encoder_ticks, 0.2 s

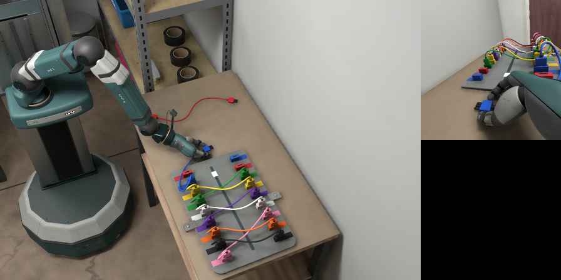R joints -51 51 105 -39 67, 455 544 12, -5 82 -57, 100 6 0, 18, tips 16 23 124, 15 69 125, 6 43 70. Torso joints 563. Base. Camera 1537 121 1434, -60 25 -76, 38 92 0
1469,2631,3247,1599,2814,18,16,23,124,15,69,125,6,43,70,563,0,0,2048

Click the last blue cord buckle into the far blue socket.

1469,2632,3246,1600,2814,29,15,15,124,15,78,125,6,43,73,563,0,0,2048
